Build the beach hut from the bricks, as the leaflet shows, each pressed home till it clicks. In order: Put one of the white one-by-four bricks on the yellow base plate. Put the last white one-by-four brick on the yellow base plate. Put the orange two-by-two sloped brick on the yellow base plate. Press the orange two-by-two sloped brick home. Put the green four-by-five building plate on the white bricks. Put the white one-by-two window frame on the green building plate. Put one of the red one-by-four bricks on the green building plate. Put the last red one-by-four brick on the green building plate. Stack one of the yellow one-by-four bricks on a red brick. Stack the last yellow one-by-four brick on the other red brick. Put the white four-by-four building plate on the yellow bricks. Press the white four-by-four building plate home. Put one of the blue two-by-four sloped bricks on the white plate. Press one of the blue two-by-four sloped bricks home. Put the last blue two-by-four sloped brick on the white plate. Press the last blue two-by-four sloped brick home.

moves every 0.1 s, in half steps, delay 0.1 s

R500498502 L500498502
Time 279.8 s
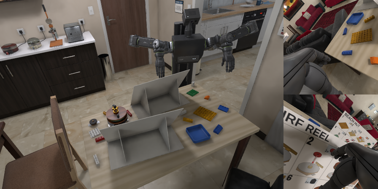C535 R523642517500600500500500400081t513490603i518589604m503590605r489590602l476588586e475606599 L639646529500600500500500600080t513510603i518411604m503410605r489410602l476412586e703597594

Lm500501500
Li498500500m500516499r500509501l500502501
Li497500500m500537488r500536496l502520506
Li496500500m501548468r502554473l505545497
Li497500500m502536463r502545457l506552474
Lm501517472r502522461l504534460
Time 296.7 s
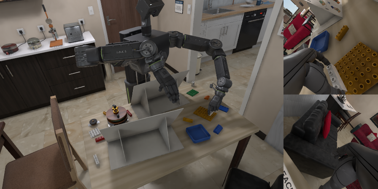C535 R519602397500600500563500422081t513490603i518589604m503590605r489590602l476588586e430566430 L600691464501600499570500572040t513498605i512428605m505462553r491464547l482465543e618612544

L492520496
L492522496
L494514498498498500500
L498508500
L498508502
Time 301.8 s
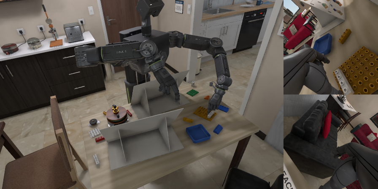C535 R519602396500600500563500422081t513489603i520589604m505590605r491534559l482533552e430566430 L599687464501600499569500572055t513506604i512414605m505464562r491466555l481466549e618609545

R518498512468500496500r500500499 L516446530494478502500e512458548
R518496514460498494500 L524424544492468504500
R506496516456496492500 L530406552490462504500
R490498514454494492500 L532398556490458504500
R462498510458492492500t500505501i500492501m500494500 L532396558492456506500
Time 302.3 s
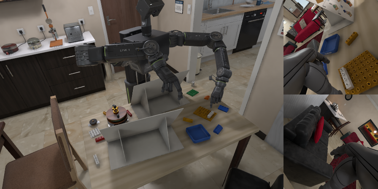C535 R522602397502598478563482425081t513489603i520589604m505590605r491534556l482533551e430566430 L603675470500600495556505583055t513506604i512414605m505464562r491466555l481466549e621601557

R434500507462488492500t500511501i500486501m500489500 L532394558492456506500
R404498503464486492500t500511501i500486501m500488500 L530396558492456506500e481464602
R382500501466484492500t500513500i500489500m500488500 L530394556490456504500
R368498499468484494500t500512500i500489500m500488500 L530394556490456504500
R362502497470484494500t500512500i500489500m500488500e403690607 L532396558490456504500
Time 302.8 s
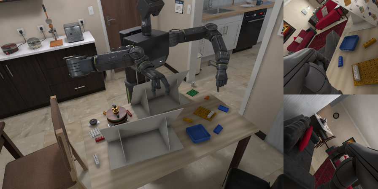C535 R508601398511586451567457440061t513502605i520574606m505577605r492534556l482533551e412583436 L610653481499599487526513596055t513506604i512414605m505464562r491466555l481466549e618592580

R362500495474482498500t500512500i500490500m500488500 L534396558492456502500
R362502491482482500500t500504500i500495500m500495500 L534396558492456500500
R362500485490480504500t500503500i500497500m500495500e465604612 L534394558490456500500
R362504481500480506500t500503500e481574590 L534396558490456498500
R362504477506478510500t500504499i500497499m500497499r500500499l500500499e491546562 L534396558490456498500
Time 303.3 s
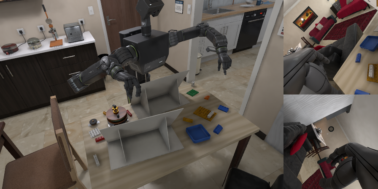C535 R479601396520577439573447458035t513514605i520561606m505563605r492534556l482533550e396618461 L617630493503598480494521598055t513506604i512414605m505464562r491466555l481466549e610594599

R364504475514476512500t501514497i499492498m500493498r500500498l500500498e494520534 L534396556492456496500
R364502475518476514500t500502500i500499500m500499500r500500499l500500499 L532394556492456498500
R364502475520474516500t500498501i500503501m500501501e486470504 L532394556490456496500
R366502475520474516500r500500501l500500501e478444502 L532396556490456496500
R366502475520474516500e476424498 L532400556490456496500
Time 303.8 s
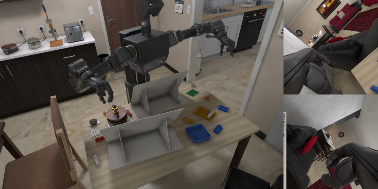C535 R447603391523585452585459468027t513520604i520559605m505559605r492533555l482533549e393621470 L626605506513596474460529587055t513506604i512414605m505464562r491466555l481466549e604597608

R376502477518476516500m500501500e480418492 L526412548492462498500
R388504479518478516500e480404498 L520434536496472498500
R400508479516480514500e482384498 L514456524498482498500
R414522479516480516500e488368500 L510474516500488498500e502494498
R424540481514478518500e502364490 L506486508500494500500e504498498
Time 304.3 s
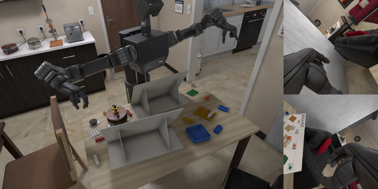C535 R423605388520592466593471477031t513518605i520561606m505561605r492533556l482533550e389605470 L631591514521594473443534575055t513506604i512414605m505464562r491466555l481466549e604596608

R438562483514476520500e516376476 L502496504500498500500e504502498
R462590484512474522500e522422462 Le502504496
R484612486510474524500e522470456
R502628492510474524500
R510632496508476524500
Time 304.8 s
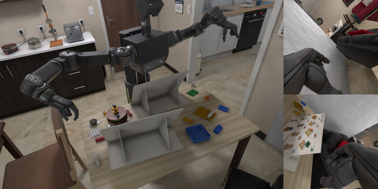C535 R411620384512597479599486493031t513518605i520561606m505561605r492533556l482533550e391584465 L631589515521594473441534573055t513506604i512414605m505464562r491466555l481466549e604596607

R514632498508476522500
R516630498508476522500
R518630498508476522500
R518632498508476524500
R518632498508476524500
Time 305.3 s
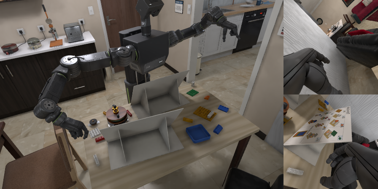C535 R414649383499599487599502511031t513518605i520561606m505561605r492533556l482533550e396589455 L631589514521594473441534573055t513506604i512414605m505464562r491466555l481466549e604596607

R516630498508476524500
R516624498506478522500
R514612498506480520500
R512588500504484516500
R508562500502488510500
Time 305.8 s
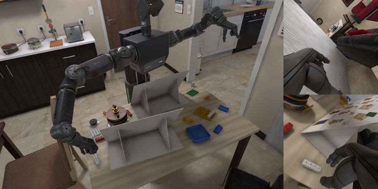C535 R417677382485599492594517529031t513518605i520561606m505561605r492533556l482533550e405598442 L631589514521594473441534573055t513506604i512414605m505464562r491466555l481466549e604596607

R504532502500494506500
R502512502
hold
hold
hold
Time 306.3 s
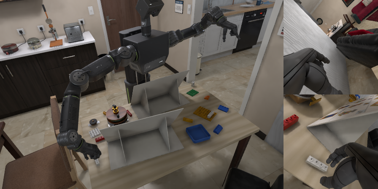C535 R418685382480598493592521534031t513518605i520561606m505561605r492533556l482533550e408602439 L631589514521594473441534573055t513506604i512414605m505464562r491466555l481466549e604596607

hold
hold
R498496502
hold
hold
R500498504
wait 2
R504512512500490500500
